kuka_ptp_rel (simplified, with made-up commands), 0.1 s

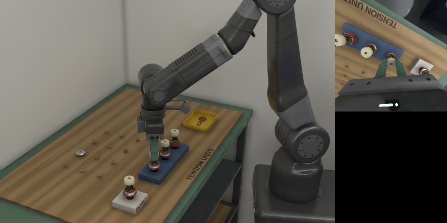R joints -18 25 99 0 56 5, 469 64 89, 0 0 -100, -23 97 0, 25. Torso joints 412. Camera 285 1140 780, 12 -88 -46, -99 -14 0

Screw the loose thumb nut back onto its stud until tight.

PTP_REL {A1 -0.01, A2 0.00, A3 0.11, A4 0.01, A5 -0.11, A6 12.21}
GRIP(13.3)
